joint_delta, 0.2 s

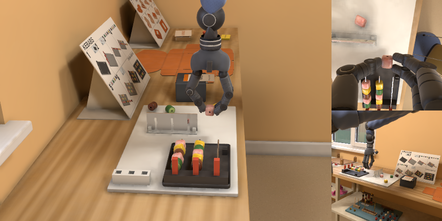R joints 111 18 -111 123 -67 7 -4, 578 21 118, 1 0 -100, -96 -29 -1, 21, tips 0 -22 176, 15 22 177, -15 22 178. Torso joints 712. Base. Camera 147 1182 651, 41 -82 -40, -90 -43 -4

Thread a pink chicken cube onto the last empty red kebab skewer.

R482463508510507486543486t500512495i500491497m500490497 B500500500
